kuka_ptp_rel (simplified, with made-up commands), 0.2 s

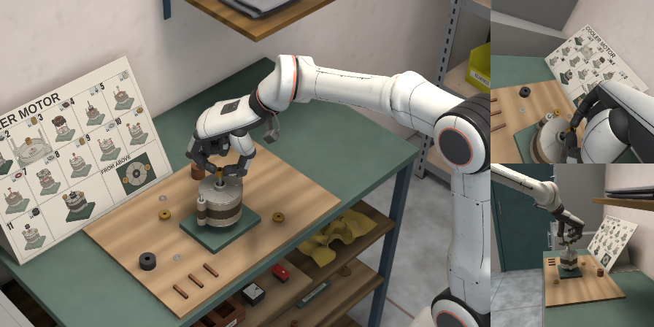R joints 11 8 105 22 47 -69, 648 -13 165, 2 1 -100, 91 42 2, 2, tips 24 50 154, 26 82 156, 9 64 89, -15 61 79, -32 59 72. Torso joints 411. Camera -165 944 1325, 46 -59 -67, -78 -63 2

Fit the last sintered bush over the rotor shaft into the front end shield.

PTP_REL {A1 0.06, A2 0.24, A3 0.44, A4 0.66, A5 -0.62, A6 -0.49}
GRIP(0.0)
